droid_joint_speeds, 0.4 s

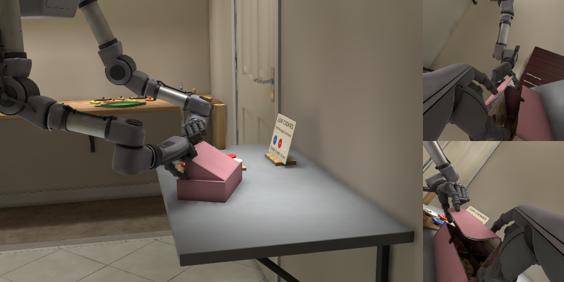R joints -4 6 81 97 -53 -99, 442 -87 883, 42 58 -69, 44 54 72, 40, tips 15 10 125, 24 86 126, 5 44 74, -11 40 66, -27 38 59. L joints 14 8 55 98 -87 -139, 439 86 882, 39 -73 -56, 30 67 -68, 39, tips 15 -8 125, 24 -83 126, 5 -43 73, -11 -40 65, -27 -38 58. Torso joints 623. Base. Camera 688 -1437 1247, -13 97 -21, 99 12 -3

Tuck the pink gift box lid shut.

[0.02, 0.03, -0.10, 0.18, -0.01, -0.10, 0.57, -0.001, -0.003, 0.000, 0.000, 0.000, 0.000, 0.000, 0.000, 0.000, 0.000, 0.000, 0.000, 0.000, 0.000, 0.000, -0.33, -0.06, 0.57, -0.18, 0.41, 0.10, 0.56, 0.001, 0.007, -0.001, 0.001, -0.013, 0.000, 0.000, 0.000, 0.005, 0.000, 0.001, 0.002, 0.000, 0.003, 0.006, 0.000, 0.000, 0.000, 0.000]
